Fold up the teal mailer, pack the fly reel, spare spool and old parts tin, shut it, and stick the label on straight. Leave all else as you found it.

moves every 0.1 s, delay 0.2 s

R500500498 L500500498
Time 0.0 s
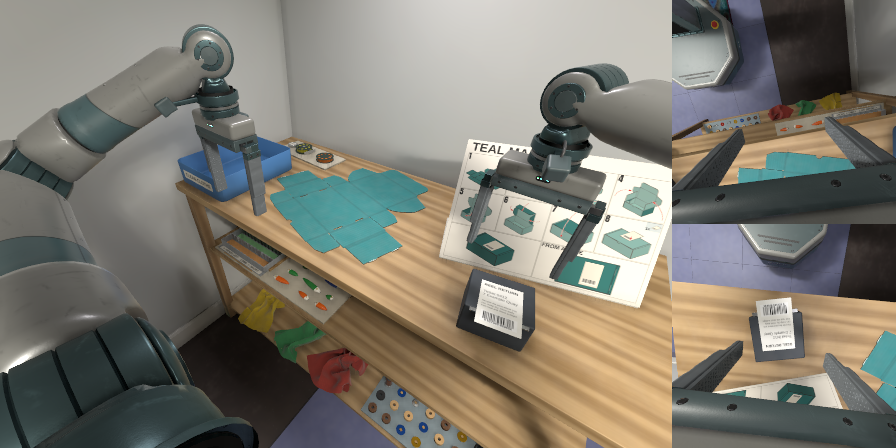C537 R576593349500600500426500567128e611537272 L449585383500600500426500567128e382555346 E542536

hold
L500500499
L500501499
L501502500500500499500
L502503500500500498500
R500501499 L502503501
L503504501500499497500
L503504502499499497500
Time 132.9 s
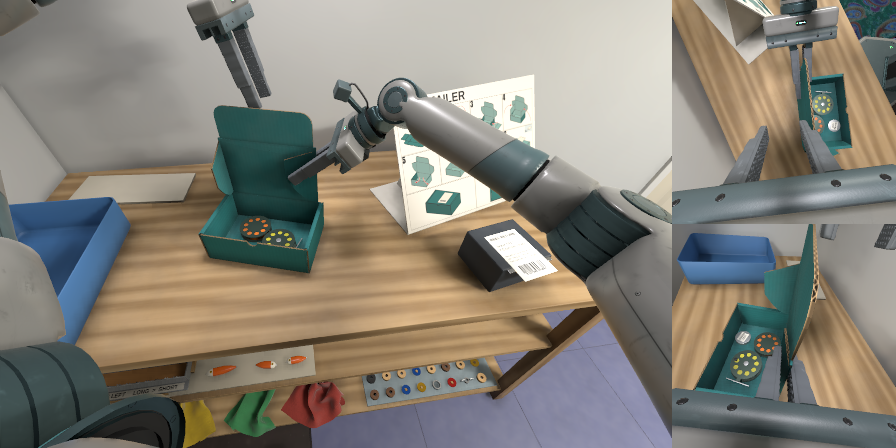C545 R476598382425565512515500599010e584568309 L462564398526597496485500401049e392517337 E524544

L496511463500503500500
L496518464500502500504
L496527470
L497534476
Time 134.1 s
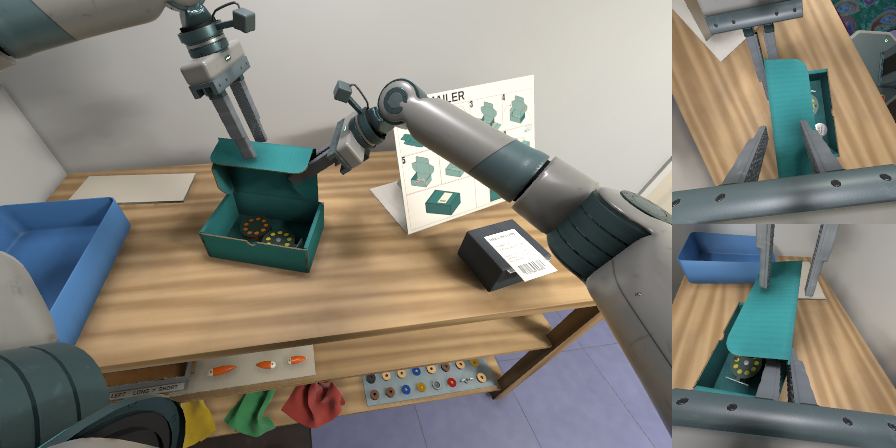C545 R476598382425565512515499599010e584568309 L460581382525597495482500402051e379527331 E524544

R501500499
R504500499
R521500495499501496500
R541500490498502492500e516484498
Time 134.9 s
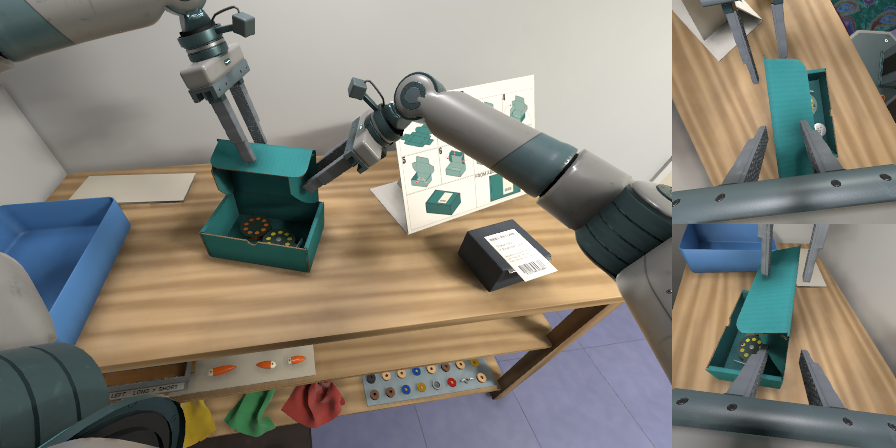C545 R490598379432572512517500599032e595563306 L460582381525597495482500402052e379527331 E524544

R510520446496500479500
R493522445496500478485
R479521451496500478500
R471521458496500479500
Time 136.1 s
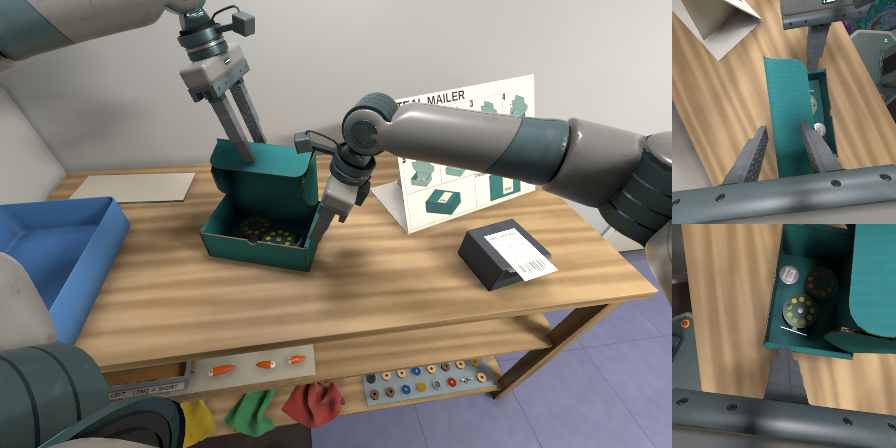C545 R489614354466594507518499598000e589550309 L460581381525597495482500402052e379527331 E524544

hold
L499508489504501499500
L497514478508501498497
L495520469511501498497
L494523467513501497500
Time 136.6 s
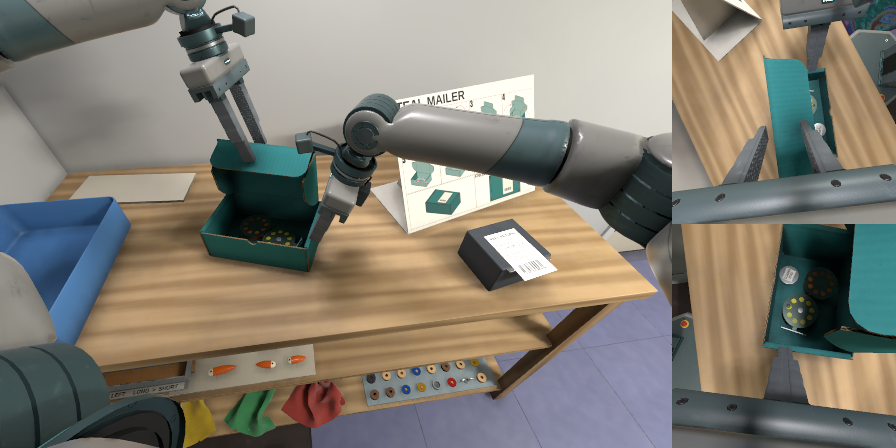C545 R489614354466594507518500598000e590550309 L459582380525597497481501402051e376529330 E524544

L495525468514501497500
L495527471515501497500
L496528475515500497500
L496529478514500498497
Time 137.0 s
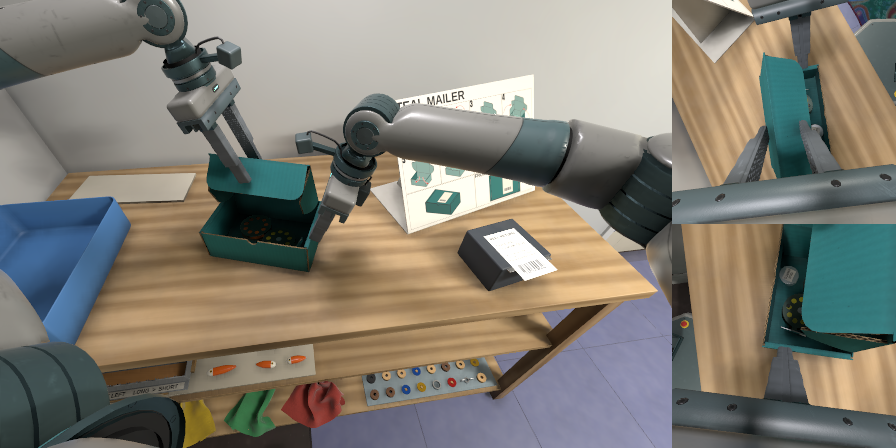C545 R489614354466594507518499598000e590550309 L458588371528596507481513403049e369535324 E524544

L497528481513500498500
L498528484512500498497
L499526487509500498500
L500524490506500498500
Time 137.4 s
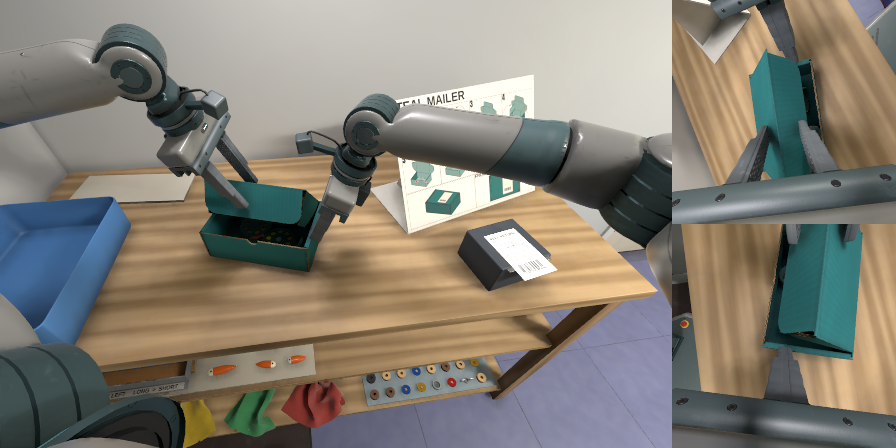C545 R489614354466594507518499598000e590550309 L456597364531592524481530407045e359545314 E524544

L500523493502500499500
L501521495497500501505
L504518494493500502500
L507514493489500502505
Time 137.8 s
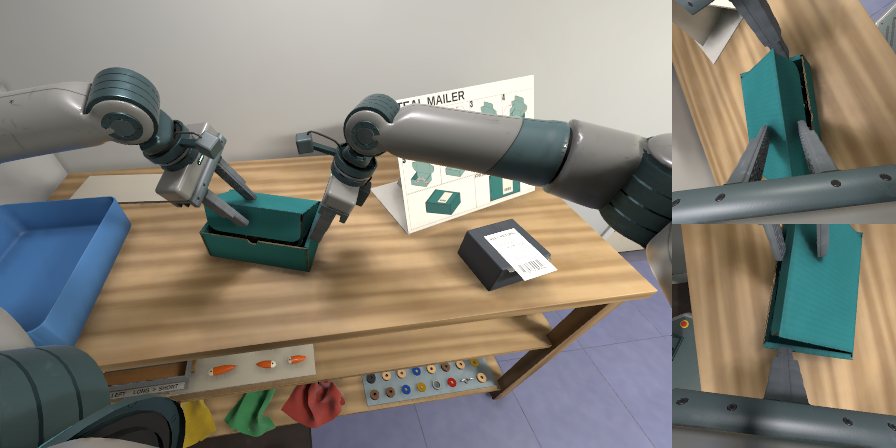C545 R489614354466594507518499598000e590550309 L456604361532590530482537409045e357549311 E524544

L510511491487500502500e509491512
L510510489485500503500e511489515
L508511490482500504500e514487518
L505513492479500504500e514489518
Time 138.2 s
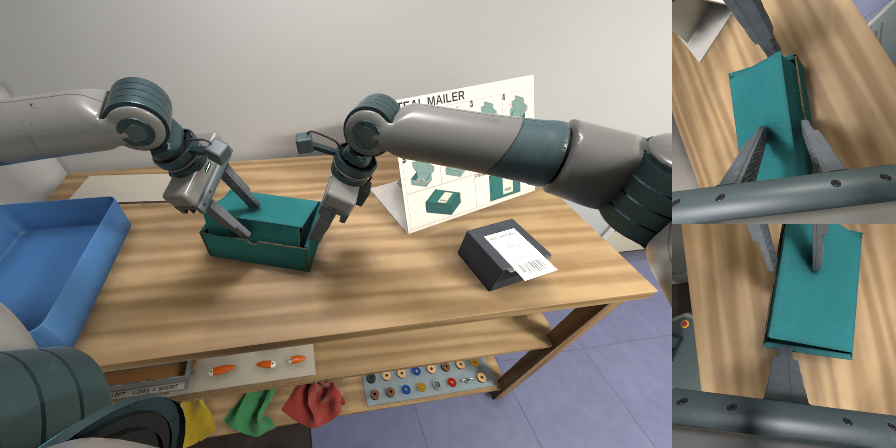C545 R489614354466594507518500598000e590550309 L457608358530593520482527405055e360546315 E524544

L503515494481500503500
L502515497485500502500
L501512498
L501509498495501501500
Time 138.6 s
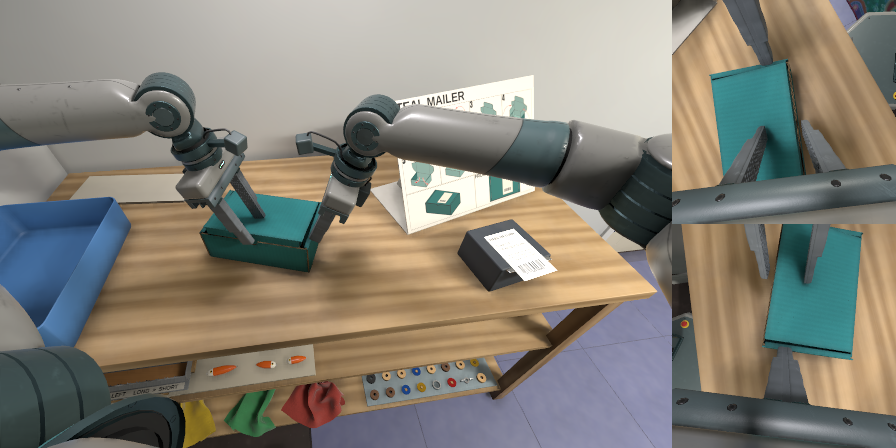C545 R489614354466594507518500598000e590550309 L458612356527596501481506402055e365542322 E524544

hold
hold
hold
hold
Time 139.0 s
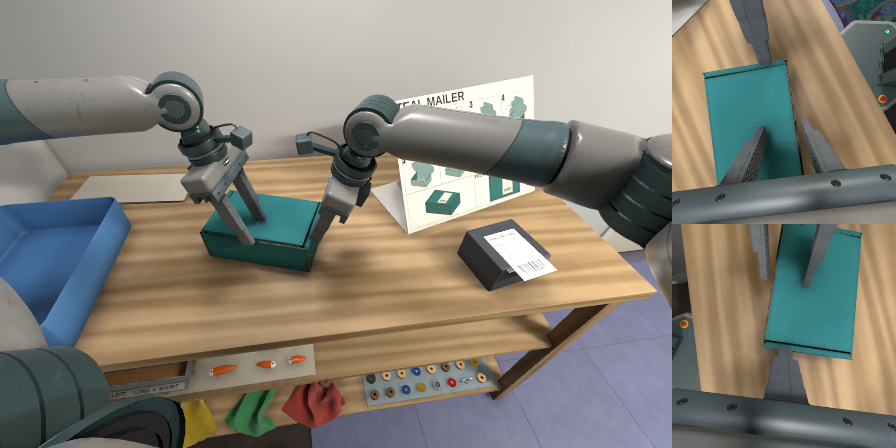C545 R489615355466594507518499598000e590550309 L459612357526597497481502402055e366541323 E524544

R500508499 L501500498
R500509499 L501493498500500501515
L506489499513499501500
R501510498 L511487500526499501500
L512494503526499500500
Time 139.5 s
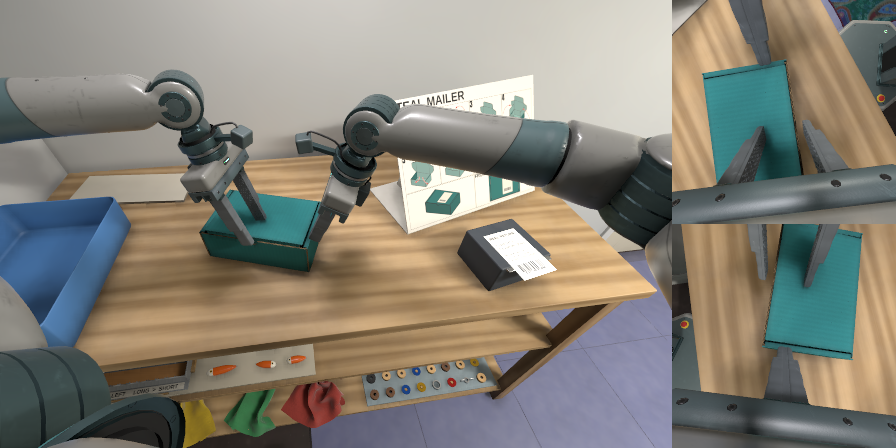C545 R489614354465594507518500598000e590550309 L458611356525597497481502402070e367541323 E524544

L509502506518500499500
L507506512
L505504517
L504492516
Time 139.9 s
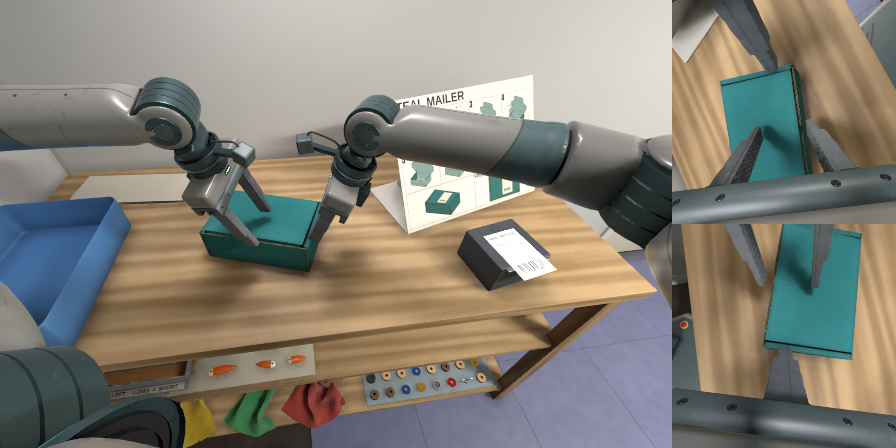C545 R489614354465593507518499598000e590551309 L461610358525595521481526405070e365542322 E524544

L504479514
L504469513
L504464514e501488498
L505462516e502487499
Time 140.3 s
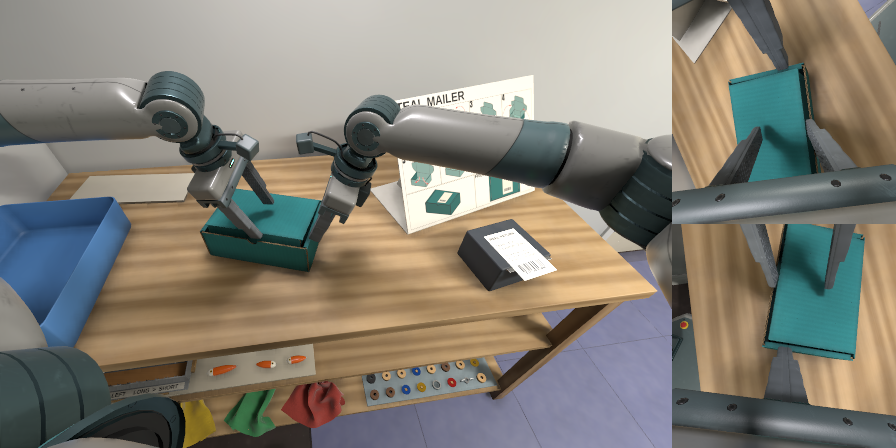C545 R489614354465593507519499598000e590551309 L462606362525595520481525405070e367540323 E524544

L505463517
L504473514
hold
hold
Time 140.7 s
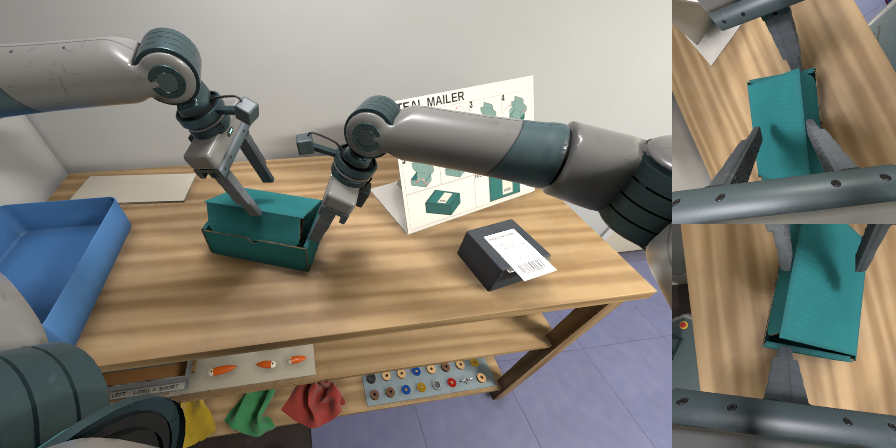C545 R489615355465593508519499598000e590551309 L463595367525595520481525405071e369535325 E524544

hold
hold
L502501502
L500501500502500499489
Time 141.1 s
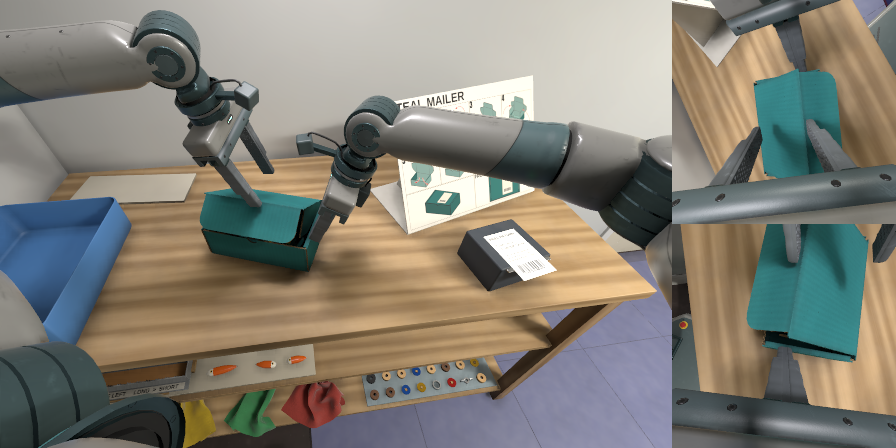C545 R489615355465593508519499598000e590551309 L463593368525595520481525405071e370534325 E524544

L493502488503502496500
L486503477505505494493
L485507475505505494500
L490509482
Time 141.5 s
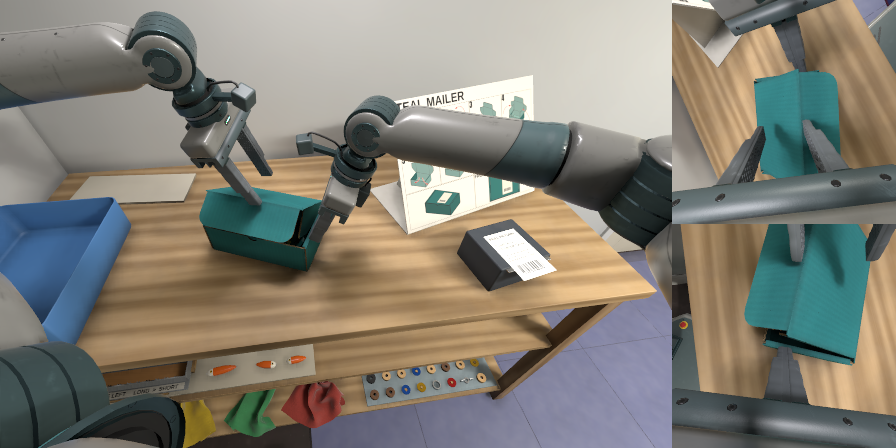C545 R488615354465593507518499598000e589551309 L462593365528594521480527406054e366537321 E524544

L498509494
L502506504
L504500511499500500500
L505494516498500500500
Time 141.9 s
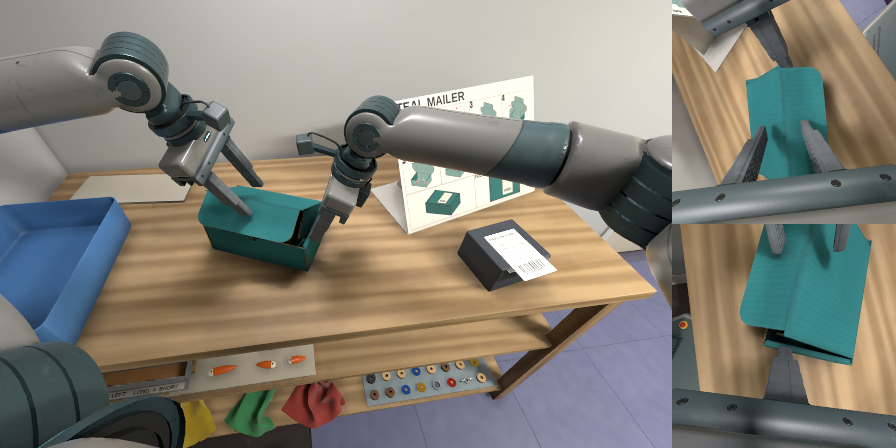C545 R489615354465593508519499598000e590551309 L459595362532592523478531407054e361542317 E524544

R501509498 L506487521495500501500
L506482525493500502500
L508477531490500502500
L508475535488500503500e526476524
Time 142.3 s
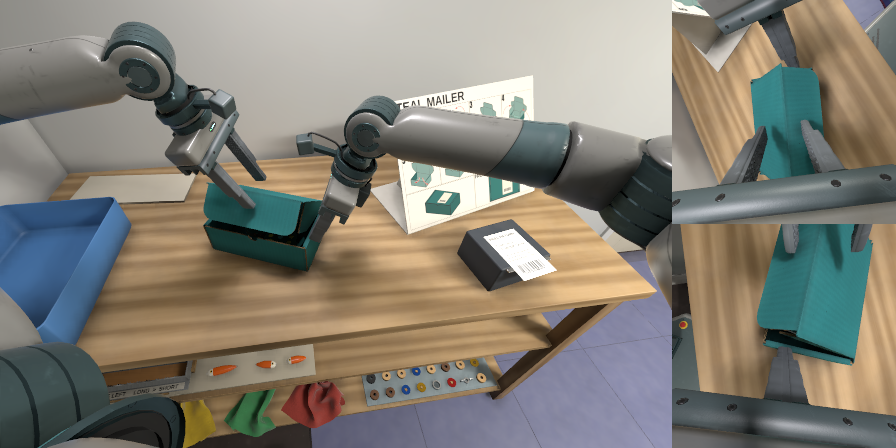C545 R489615355465593508519499598000e590551309 L461592367531593519478527406054e365539321 E524544

L509475540487500503500e534471528
L510477543486500504500e538472530
L511481546487500504500
L511486549487500503500
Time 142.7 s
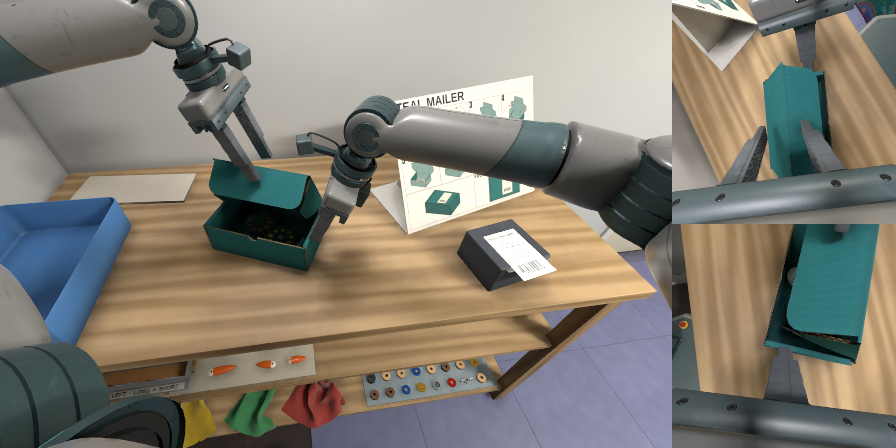C545 R489615355465593508518499598000e590551309 L463584378528596505477512403054e375529329 E524544

L511492550489500503500
L511498549491500503500
L510503545493500503500
L509507541494500502500
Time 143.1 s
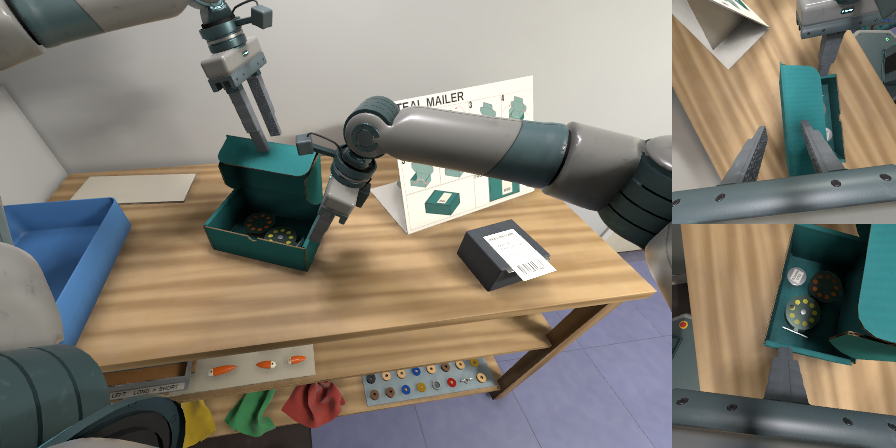C545 R488615354465593507518499598000e590551309 L467580393525596491477497403054e390523340 E524544

L507509534496500502500e535503520
L505510527497500501500
L503509517
L501507509500500501500
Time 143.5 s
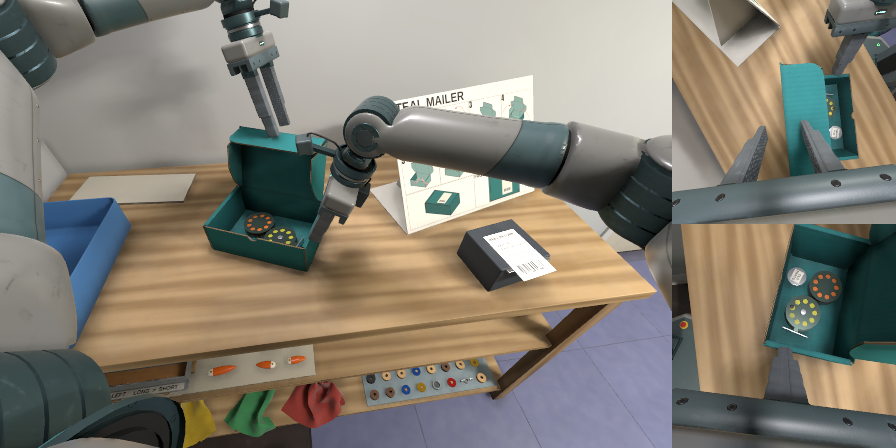C545 R488615354465593507518499598000e589551309 L469581403524596485477490403054e401523346 E524544

hold
hold
hold
L498490484503502500500
